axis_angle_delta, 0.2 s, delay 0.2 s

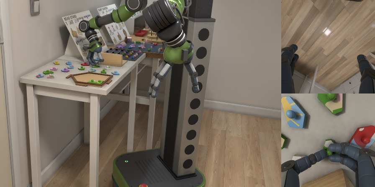R 291 -362 8, -2 4 -100, 44 -89 -5, 2, tips 0 -10 129, 12 9 131, -12 8 130. L 341 703 241, 0 0 -100, -100 0 0, 126, tips 0 75 145, 12 -74 147, -12 -74 147. Base. Camera 831 1563 589, -38 -86 -35, -92 38 6

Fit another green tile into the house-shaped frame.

right position: 0.0 0.1 0.7; gripper: 0.0; thumb: 0.0 0.2 -0.1; index: 0.0 -0.2 -0.1; middle: 0.0 0.0 -0.1
left position: 0.0 0.0 0.0; rotation: 0.75 -0.66 0.01 0.1
base: 0.0 0.0 0.0
